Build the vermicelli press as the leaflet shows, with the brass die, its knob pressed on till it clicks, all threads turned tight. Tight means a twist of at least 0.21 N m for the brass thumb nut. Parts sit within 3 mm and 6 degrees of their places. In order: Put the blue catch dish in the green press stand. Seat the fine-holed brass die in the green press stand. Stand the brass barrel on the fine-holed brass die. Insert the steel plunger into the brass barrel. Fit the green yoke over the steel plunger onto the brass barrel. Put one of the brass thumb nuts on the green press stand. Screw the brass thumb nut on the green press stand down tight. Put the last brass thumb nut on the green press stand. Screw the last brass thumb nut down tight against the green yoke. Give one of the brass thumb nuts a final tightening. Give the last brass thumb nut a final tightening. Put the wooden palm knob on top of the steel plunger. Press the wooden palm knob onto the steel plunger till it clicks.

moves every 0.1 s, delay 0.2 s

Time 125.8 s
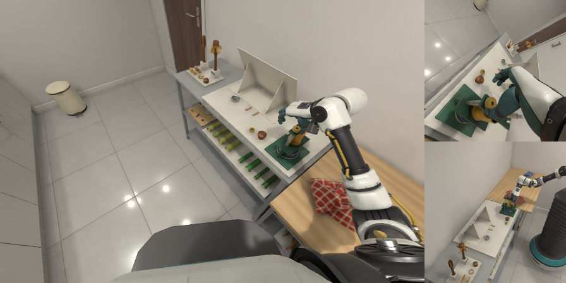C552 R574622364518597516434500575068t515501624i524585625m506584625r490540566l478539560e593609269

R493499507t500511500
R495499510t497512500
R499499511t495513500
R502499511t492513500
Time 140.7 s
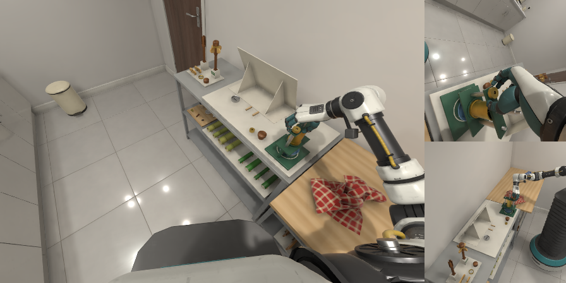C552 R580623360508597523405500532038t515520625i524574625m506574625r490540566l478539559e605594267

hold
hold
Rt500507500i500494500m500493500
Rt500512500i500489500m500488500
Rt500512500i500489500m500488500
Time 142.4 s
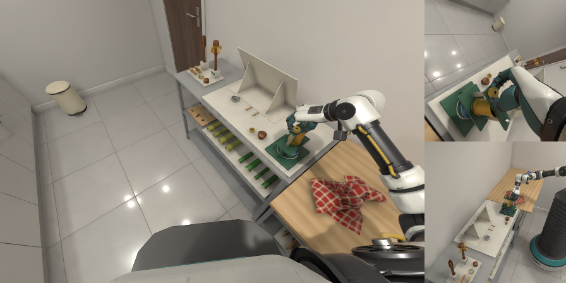C552 R580623360513597520417499556021t512531624i524566625m507568626r491540559l479540553e608594263

R500498501501519499500
R500499502500518499500
R501499502500516499500t511533485i496486495r500502499l500501499
R501499502500513499500
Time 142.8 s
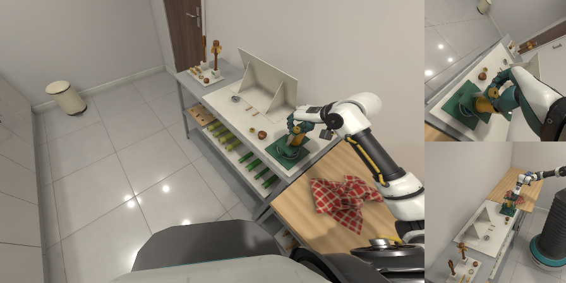C552 R580623360517597516433499574020t510531623i525564624m507568626r490541557l479541551e607596261

Rt513534485m498479491
hold
Rt515534484m498480491
hold
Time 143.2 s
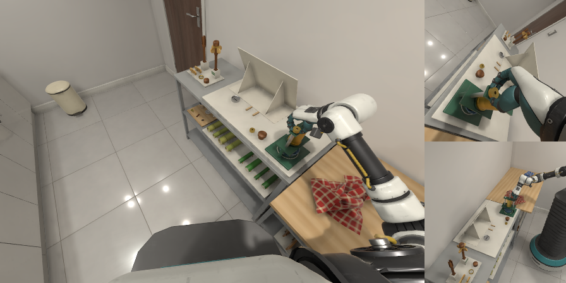C552 R580623360519597514443499582020t509531623i524564624m507567625r490543556l478542551e603601261

Rt514533486m499481492
Rt507517495i498493498m500491497
Rt499500500i500499500m501500500
Rt499498500i500502500m501503500
Rt499496500i500504500m500504500
R501499501500501499500t502490500i500509501m500508500r500499502l500499502
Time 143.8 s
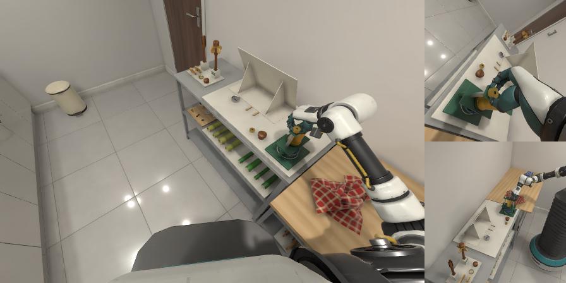C552 R580623360519597514443500582022t510530624i525565624m506567626r490543556l478542551e603601261

Rt503491500i499510501m500506500r500499504l500499503
Rt504494500i498509500m500502499r500497505l501498506
R498498499t503499500i499501500r500499506l500499503
R498498499500489500500i499497500m500498500
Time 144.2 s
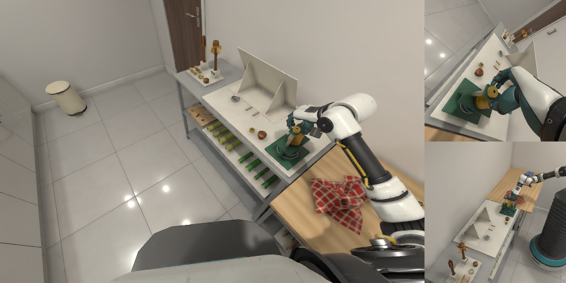C552 R580623360520597513444500583038t511521624i525574625m506575626r490542558l478541552e602602261

R500499499500471500500r500500504l500500502
R502499499500458500500
R502498499500454500500t501500500i500499500r500500502
R501498500500454500500l500500502
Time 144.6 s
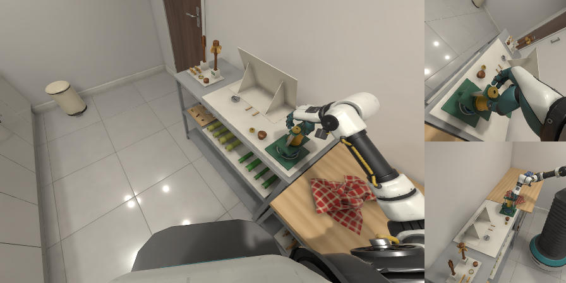C552 R580623360518597516431501572039t514520624i524574625m506573625r490541564l478540556e606597261

R500498500500454500500
R498498500500463501500
Rl501499501
R499498499500495500500
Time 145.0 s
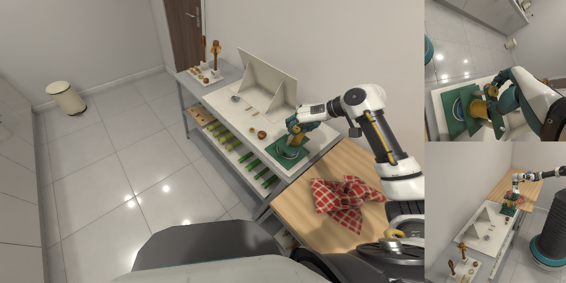C552 R581623360505597524401501517038t515520624i524574625m506573625r490540566l478540559e603596271

R500498498
hold
hold
hold
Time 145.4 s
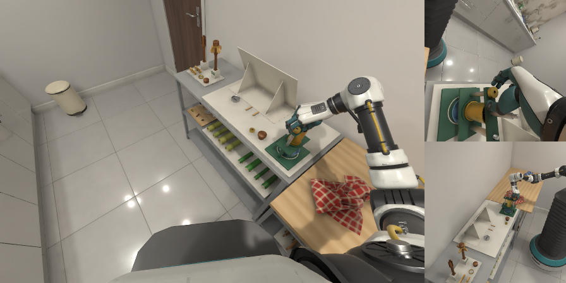C552 R580623360500597524400500500038t515520624i524573625m506573625r490540566l479539559e600597276

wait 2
R498499499i500499500m500499500
Rt500511500i500488500m500488500
Rm500488500
R499498499t500511501i500489500m500489500
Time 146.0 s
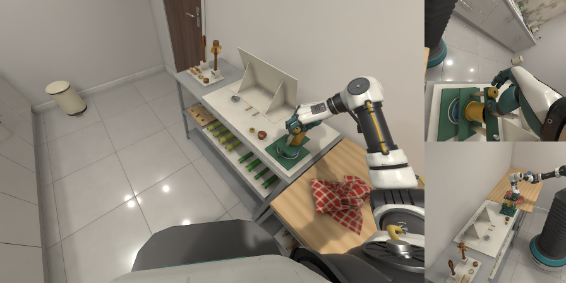C552 R580623360500597524400500500037t515521624i524573625m506573625r490540566l479539559e600597276

Rt500501499i499498499m500498498
Rt502516494i498492496m500492495r500500498l500500498
Rt503530487i498485494m499486492r500500497
Rt504534485i498482493m499482491l501500497
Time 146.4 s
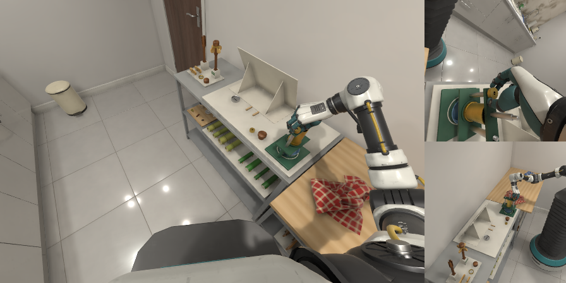C552 R580623360500597524400500500025t515526625i524566626m506566626r490540566l479539559e600597276

Ri497480494m499481492r500500497
R499497499500503499500i497480493r500500497l501501497
R499497499500507499500
R499498499500512500500i497480493r500500497l500500498
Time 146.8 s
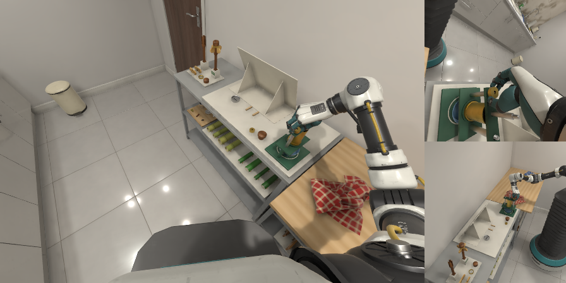C552 R580623360500597524400500500021t516530623i524566625m506566625r490540562l479539556e600597276

R499498499500516500500t503532486l500500498
R499498499500518500500r500501497l500500498
R499498499500519499500
R499498500500519499500l500501498
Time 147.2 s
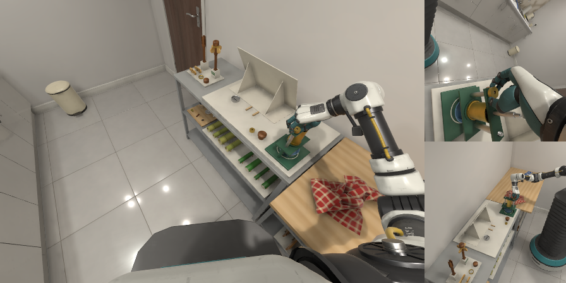C552 R580623360504597523402500518020t514530623i525565625m506565625r491540559l479540553e602596272

R499498500501520499500t509533486r499501498
R499498501501518500500
R500498502501515499500
R500498502501511499500t513533486m499479491r500502499l500501500
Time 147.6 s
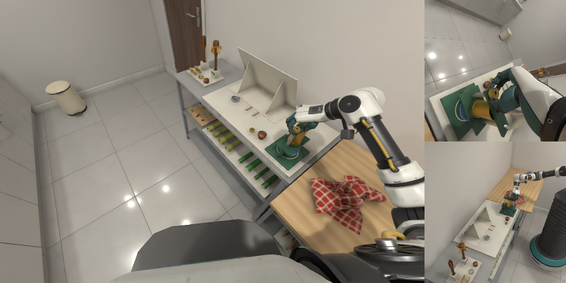C552 R580623360510597521409500542020t509530623i526563625m506566626r490542557l479541551e606595266

hold
Rt516533485
hold
Rt517534485m500479490
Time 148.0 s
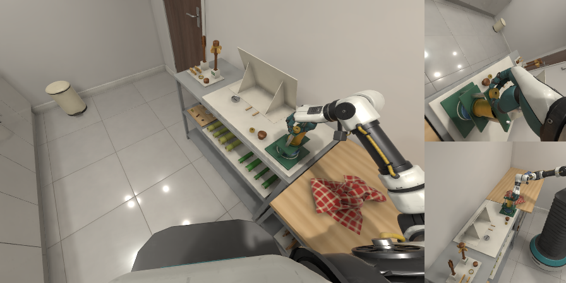C552 R580623360512597520414500552020t508530623i526562625m505566626r490543556l478542551e607594263

Rt513525492i496488496m500485494
Rt503507499i498497499m500495499
Rt499499500i500501500m500501500
Rt499497500i500504500m500503500
Rt500494500i500506500m500505500
Rt504491500i500510500m501508499r500499502l500500503
Rt505493501i499510500m501505499r500498506l500499504
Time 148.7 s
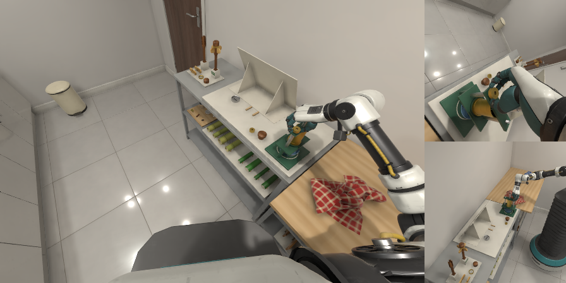C552 R580623360513597521415500552025t508527623i527565625m505569626r490543556l478542551e607594263

Rt505497501i498508500m501501499r500498504l501497504
R499498500500497500500t504500501i497502500r500498506l501498505
R500498500499484500500i498498500r500499505l500500503
R501498500499470500500r500499505l500500503
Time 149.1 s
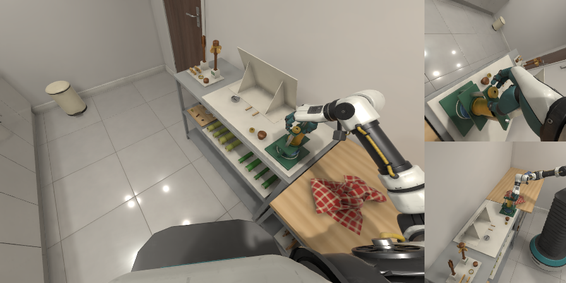C552 R580623360513597521415500553040t513520624i525576625m506574625r490541560l478540555e607594263

R500499500500462500500r500500502
R500499500500464500500r500500501
R499498500500478500500l501500501
R498497500500491500500
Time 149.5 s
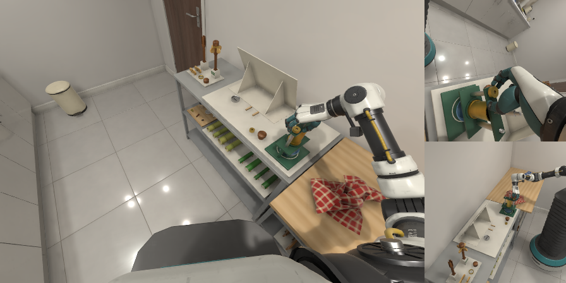C552 R580623360504597524401500515038t515520625i524574625m506574625r490540565l478539559e603596270

hold
R499498498
hold
hold
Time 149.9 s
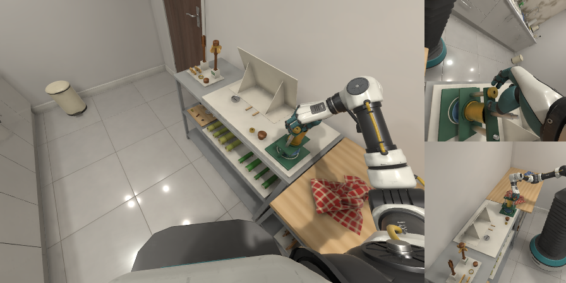C552 R580623360500597524400500501038t515520625i524573625m506574625r490540566l479539559e599597276

Rt500508499i500494500m500493500
Rt500513499i500489500m500488500
Rt500512500i500489500m500488500
Rt501501500i499500500m500500499
Rt502515495i498495498m500495496r500500498l500500498
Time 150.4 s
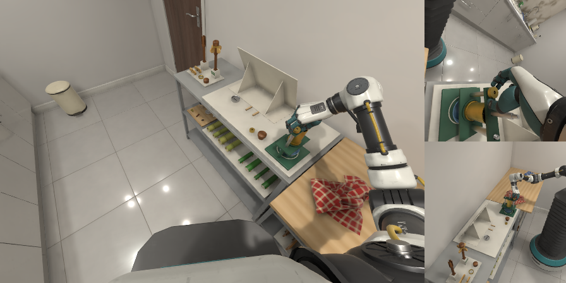C552 R580623360501597524400500502027t515526624i524568625m506568625r490540566l479539559e599597276

Rt504529487i498489495m500488493r500500497
R499499499500501500500t504534485i498484494m499484493l500500497
R499498499500505500500t504531486r500500497
R498497498500509500500t504532486i497481494m499482493r500500497l501500498
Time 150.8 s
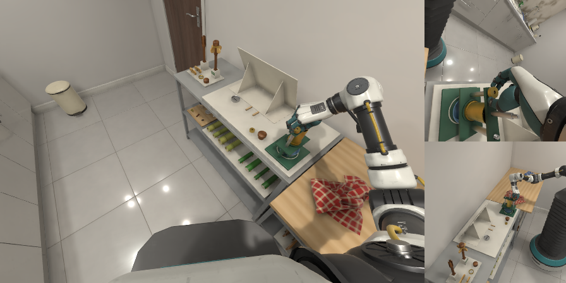C552 R580623360501597524400500502023t515530624i523568625m506567625r490540564l479540558e599597276

R498498498501514500500l501501498
R498498499501517500500r500500497l500501498
R499498499500519499500
R499498500500520499500t507533485i498483495r500501497l500500498
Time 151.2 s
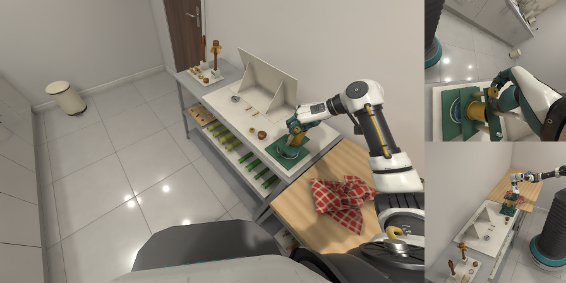C552 R580623360503597523401500513021t514530623i524566624m505566624r490540561l479540555e602596272

R499498500500520500500
R500498500501519500500t510533485l500501498
R500498501501516500500r499501498l500501498
R500498501501512499500
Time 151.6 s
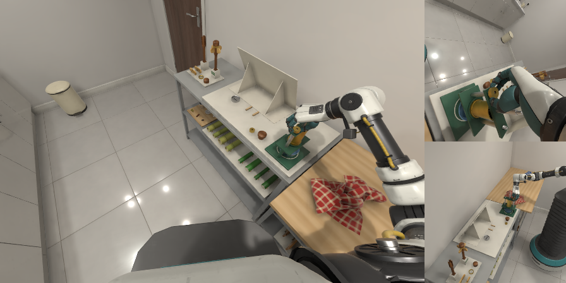C552 R580623360509597522408500538020t510530623i525564624m505566625r491541558l479540553e606594266

R500498501500508499500t513533485i496486495r499501499
hold
Rt515534485m500481492r500502499
hold
